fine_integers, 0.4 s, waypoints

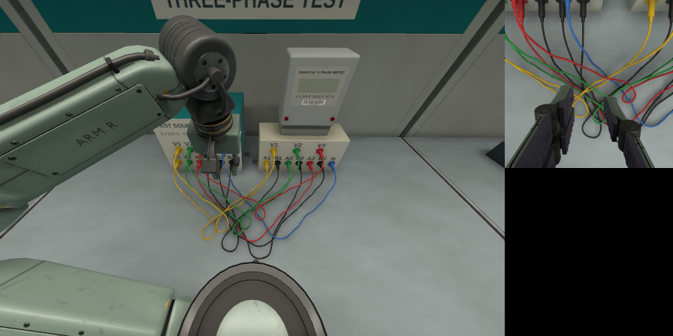R 519 65 195, 22 1 -98, -2 -100 -1, 32. Base. Head 0 46. Camera 237 0 488, 70 0 -72, 0 -100 0
51908,6534,19486,-31104,284,-3419,3228,0,0,0,-12,8000

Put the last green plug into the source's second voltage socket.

49347,3529,19941,-31196,305,-3305,3229,20,1,-4,-17,8001
